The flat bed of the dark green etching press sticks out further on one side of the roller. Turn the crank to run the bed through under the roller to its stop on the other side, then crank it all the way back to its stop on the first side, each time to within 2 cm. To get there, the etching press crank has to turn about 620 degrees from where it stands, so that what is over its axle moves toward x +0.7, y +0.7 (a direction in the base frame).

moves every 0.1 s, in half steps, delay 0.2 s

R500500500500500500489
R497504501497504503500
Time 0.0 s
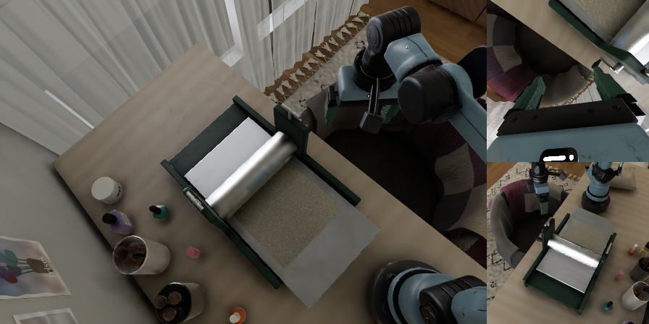C567 R540637322500600500400500504094

R493510506490512507479
R489520510486518511500
R485526515483524514478
R482530521479526517500
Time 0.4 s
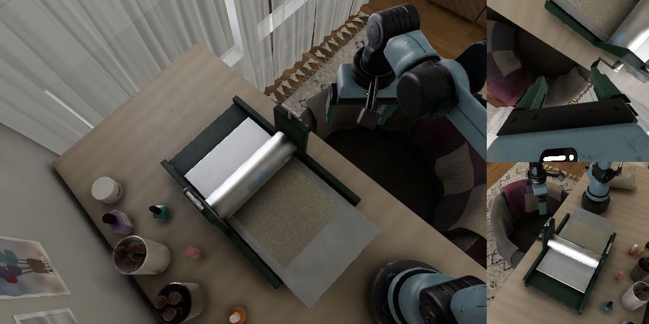C567 R538639324495600494401496511073

R480532524479526517489
R480532526480524515500
R480532526480524515500
R480534526481526518500
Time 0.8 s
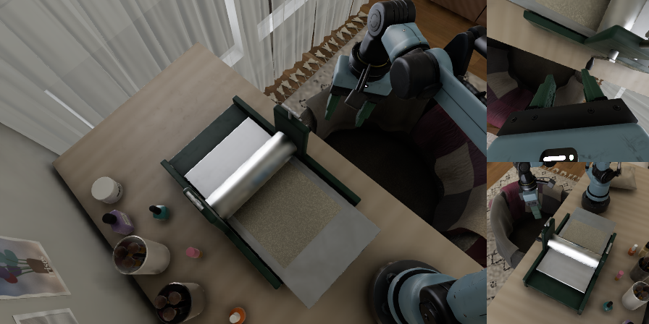C567 R533647329479596480407487533051

R478532525482526516500
R479532523480526515500
R477534523480526515500
R477534518482524516500
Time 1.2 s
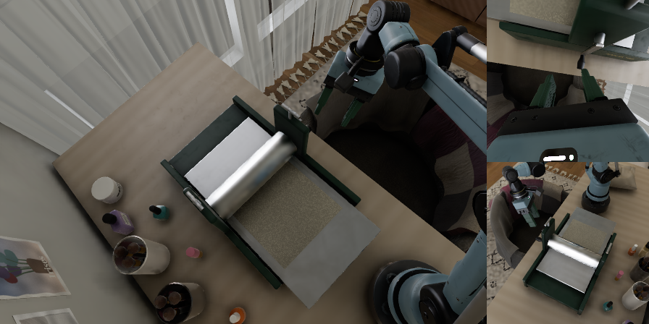C567 R529653334465590473416483551051

R475532511482524516500
R478528505482524516500
R481522503485520513500
R487512499490512507500
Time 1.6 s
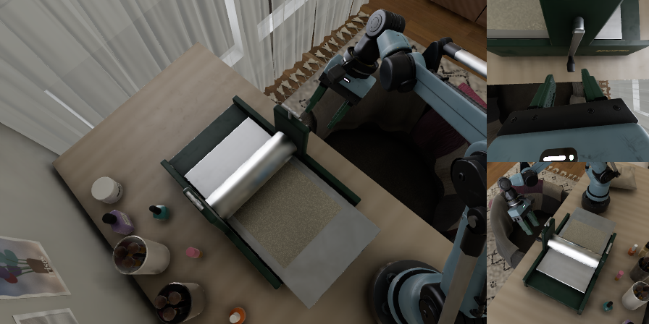C567 R524660336450581469429482568051

hold
hold
R498504499
R488518492
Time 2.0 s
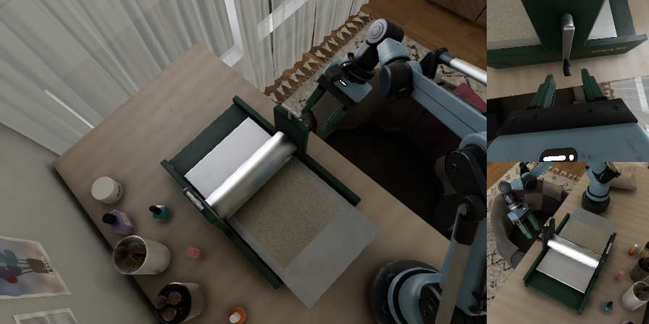C567 R523661336446578468433483572051

R477530488
R475534487
R478532486
R483524490
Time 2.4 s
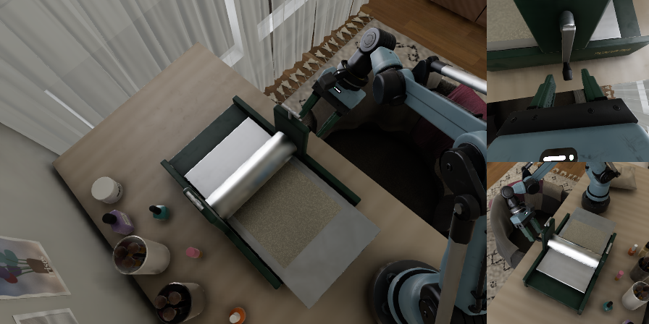C567 R519667334446578468433483572051

R490516493500500500464
R495510496
hold
R498502499
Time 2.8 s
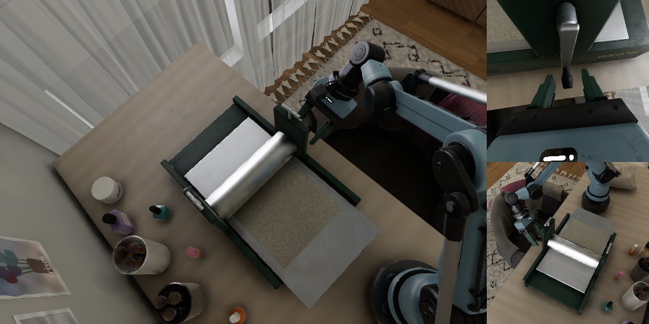C567 R516671332446578468433483572051

hold
hold
hold
hold
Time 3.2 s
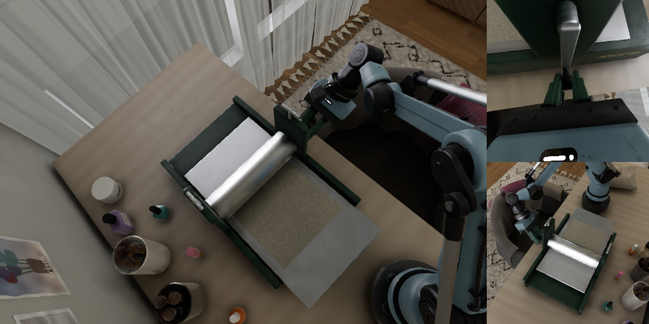C567 R516671332446578468433483572020

R500500500500500500493
R500500500500500500504
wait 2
R510496491
R521494478
R537492462
R549486449
R550466446
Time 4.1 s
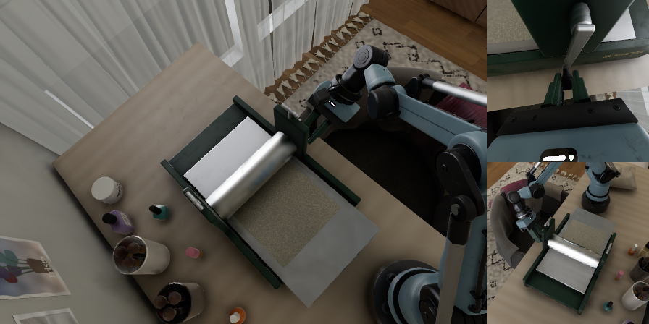C567 R520670328446578468433483572021

R548444451
R533426464
R521414478
R509408491
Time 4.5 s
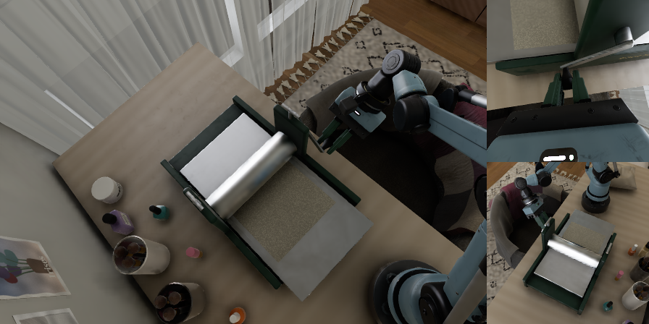C567 R530657318447578468433484572021

R499406502
R486410516
R474416530
R458426545
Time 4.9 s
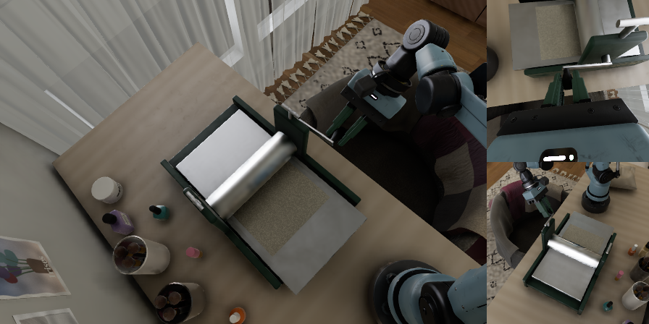C567 R530641318447578467432484572021

R448444558
R439470567
R433492573
R432508575
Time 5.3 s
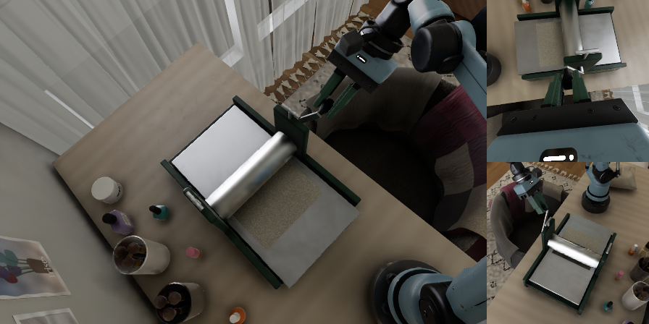C567 R519628330447578466432484572021

R436518570
R441536564
R450556554
R464574537
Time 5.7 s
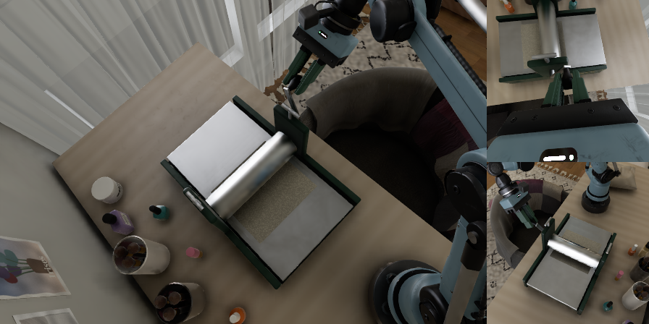C567 R507632342447578467432484572021

R479586522
R491592511
R500594500
R512590488
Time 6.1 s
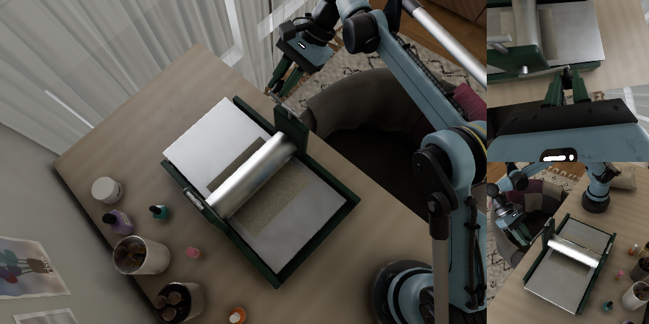C567 R502651348446577468433483572021

R522586475
R538574460
R547558449
R558532438
